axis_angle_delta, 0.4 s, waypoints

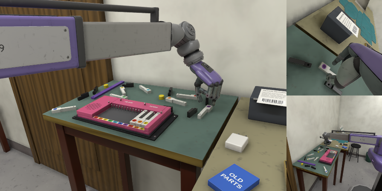R 743 -326 903, 2 14 -99, -16 -98 -14, 12, tips 15 26 122, 15 69 123, 7 36 86, -8 31 78, -19 33 70. Base. Camera 31 -453 1214, 83 42 -37, 43 -90 -7

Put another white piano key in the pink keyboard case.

position: 0.0 0.0 -2.5; rotation: -0.04 -0.88 0.48 0.4; gripper: 1.2; thumb: 0.0 0.0 0.0; index: 0.0 0.0 0.0; middle: 0.0 0.0 0.0; ring: 0.0 0.0 -0.1; little: 0.0 0.0 0.0
base: 0.0 0.0 0.0
